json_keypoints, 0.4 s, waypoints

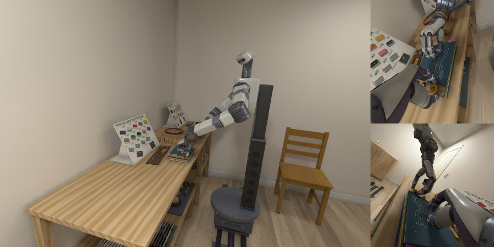R 431 312 50, 13 66 -74, 14 73 67, 9, tips 15 38 122, 24 61 125, 7 61 125, -10 40 66, -21 39 59. L 387 434 56, -1 1 -100, -70 71 1, 25, tips 15 -27 124, 24 -67 125, 7 -67 125, -10 -40 66, -21 -40 58. Base. Camera 41 1583 590, 29 -93 -25, -95 -31 5
{"right": {"points": [416.2, 233.2, 139.4, 429.3, 301.4, 40.5, 433.4, 322.4, 59.7], "thumb": [15.5, 37.6, 121.9], "index": [23.7, 61.5, 125.1], "middle": [6.8, 61.1, 125.1], "ring": [-10.2, 40.3, 65.8], "little": [-21.1, 39.5, 59.3]}, "left": {"points": [388.3, 433.1, 175.7, 371.1, 449.9, 56.0, 402.8, 417.7, 55.4], "thumb": [14.7, -26.5, 123.8], "index": [23.7, -66.6, 125.3], "middle": [6.6, -66.8, 125.1], "ring": [-9.7, -40.0, 65.5], "little": [-21.2, -39.8, 58.4]}, "base": [0.0, 0.0, 0.000]}

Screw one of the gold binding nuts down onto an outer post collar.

{"right": {"points": [417.7, 230.9, 126.9, 428.3, 285.4, 16.0, 437.5, 331.3, 57.0], "thumb": [14.3, 3.2, 124.9], "index": [23.7, 61.5, 125.0], "middle": [6.8, 61.0, 125.1], "ring": [-10.3, 41.1, 66.0], "little": [-21.0, 39.6, 58.9]}, "left": {"points": [387.7, 432.0, 175.7, 367.0, 441.1, 55.7, 408.2, 422.7, 55.7], "thumb": [14.0, -26.1, 123.9], "index": [23.3, -65.4, 125.3], "middle": [6.6, -66.7, 125.0], "ring": [-9.7, -40.0, 65.3], "little": [-21.2, -38.8, 59.4]}, "base": [0.2, -0.6, -0.001]}
